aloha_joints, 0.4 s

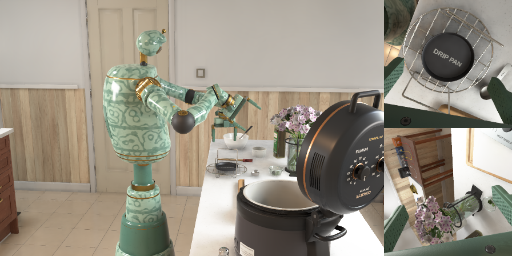R joints 45 67 -37 132 64 -89 -8, 488 -312 378, 82 -1 -58, -58 0 -82, 110. L joints 67 18 -77 86 105 -115 13, 457 59 183, 0 0 -100, 100 0 0, 110. Torso joints 530. Base. Camera -115 -2189 792, 17 96 -23, 99 -17 0
[1.174, 0.308, -1.338, 1.500, 1.828, -1.999, 0.221, 1.00, 0.778, 1.173, -0.653, 2.305, 1.120, -1.557, -0.147, 1.00, 0.530, 0.000, 0.000, 0.000]

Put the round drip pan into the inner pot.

[1.234, 0.327, -1.397, 1.532, 1.857, -1.955, 0.233, 1.00, 0.807, 1.191, -0.660, 2.324, 1.138, -1.565, -0.131, 1.00, 0.487, 0.000, 0.000, 0.000]
